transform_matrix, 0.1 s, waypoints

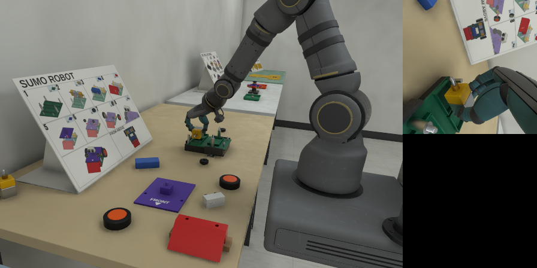R 442 -257 74, -1 -47 -88, 100 0 -1, 25, tips 13 20 104, 17 57 105, 3 58 105. Base. Camera 175 652 378, 26 -91 -32, -96 -29 5
matrix: -0.002 1.000 -0.009 0.442 0.884 -0.002 -0.468 -0.257 -0.468 -0.009 -0.884 0.074; gripper: 0.025; thumb: 0.013 0.020 0.104; index: 0.017 0.057 0.105; middle: 0.003 0.058 0.105
base: 0.000 0.000 0.000

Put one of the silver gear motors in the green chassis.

matrix: -0.073 0.990 -0.121 0.447 0.890 0.010 -0.456 -0.259 -0.450 -0.141 -0.882 0.061; gripper: 0.010; thumb: 0.014 0.036 0.100; index: 0.017 0.046 0.102; middle: 0.003 0.053 0.103
